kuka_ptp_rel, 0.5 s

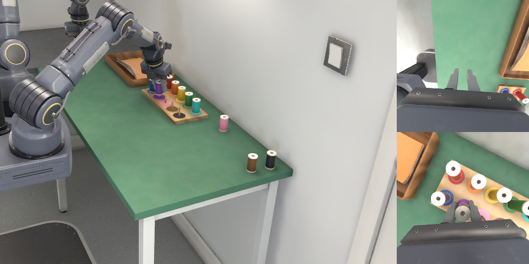R joints -30 66 2 64 -28 43 15, 592 133 833, 29 18 -94, 53 -85 0, 28. L joints 13 5 -4 114 -22 58 -96, 351 349 932, 0 0 -100, 100 0 0, 20. Torso joints 457. Base. Camera -162 -1472 1617, 44 76 -48, 88 -48 6

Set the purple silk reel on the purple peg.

R: PTP_REL {A1 0.22, A2 1.04, A3 -0.34, A4 0.20, A5 -0.21, A6 -1.32, A7 0.23}
R: GRIP(23.0)
